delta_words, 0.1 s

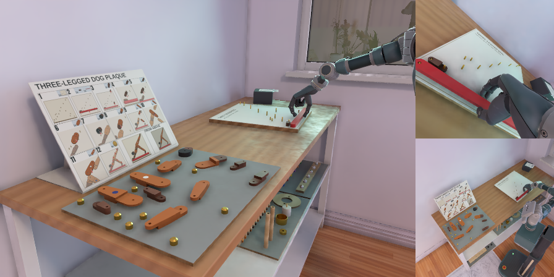R 424 329 1393, -1 100 -2, -90 0 44, 28, tips 15 25 124, 23 68 125, 7 68 125, -10 41 62, -21 39 56. Base. Camera 368, 0 31 95, 100 0 0

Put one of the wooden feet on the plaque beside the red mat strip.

R left 4 up 29 near 5 ccw 1 open 1t500499501i500500500m500500500r500500503l500500501 B500500500
